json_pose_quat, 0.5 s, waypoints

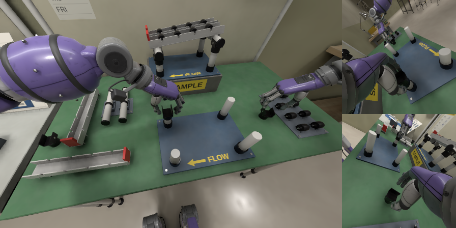R 387 -485 934, 0 0 -100, 42 91 0, 55, tips 15 12 125, 24 81 125, 6 82 126, -10 40 66. L 423 -54 964, 4 -3 -100, 5 100 -3, 45, tips 15 -17 124, 24 -77 126, 7 -77 126, -10 -40 62. Base. Head -11 52. Camera 168 -15 1278, 60 -12 -79, -20 -98 0
{"right": {"position": [0.387, -0.485, 0.934], "rotation": [0.000, -0.216, -0.976, 0.000], "gripper": 0.055, "thumb": [0.015, 0.012, 0.125], "index": [0.024, 0.081, 0.125], "middle": [0.006, 0.082, 0.126], "ring": [-0.010, 0.040, 0.066]}, "left": {"position": [0.423, -0.054, 0.964], "rotation": [0.020, 0.027, 0.999, -0.013], "gripper": 0.045, "thumb": [0.015, -0.017, 0.124], "index": [0.024, -0.077, 0.126], "middle": [0.007, -0.077, 0.126], "ring": [-0.010, -0.040, 0.062]}, "base": [0.000, 0.000, 0.000], "head": [-0.199, 0.913]}

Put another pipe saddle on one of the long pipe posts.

{"right": {"position": [0.387, -0.485, 0.905], "gripper": 0.036, "thumb": [0.015, 0.021, 0.125], "index": [0.023, 0.072, 0.125], "middle": [0.006, 0.071, 0.126]}, "left": {"position": [0.424, -0.009, 1.004], "rotation": [0.006, 0.018, 1.000, -0.011], "gripper": 0.055, "thumb": [0.015, -0.012, 0.124], "index": [0.024, -0.082, 0.126], "middle": [0.007, -0.082, 0.126], "ring": [-0.010, -0.040, 0.066]}, "head": [-0.201, 0.913]}
